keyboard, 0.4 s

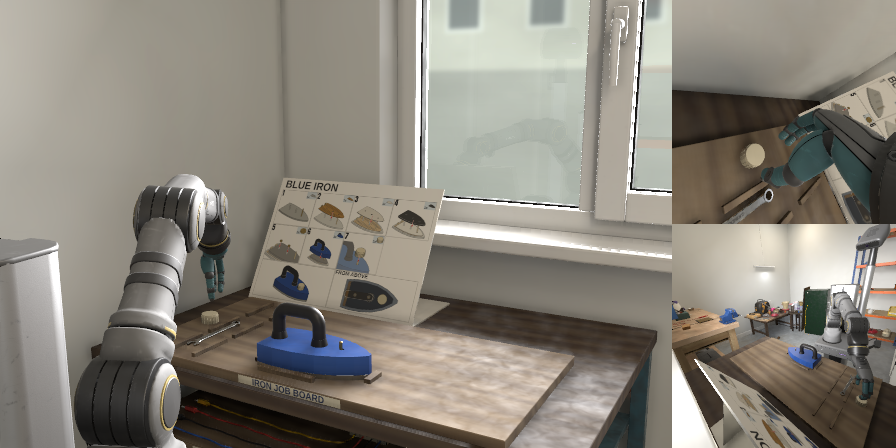R -250 414 1421, 0 100 -1, -1 1 100, 46, tips 12 10 104, 17 68 105, 4 69 105. Base. Camera 498, 0 19 98, 100 1 0

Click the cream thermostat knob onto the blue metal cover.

-
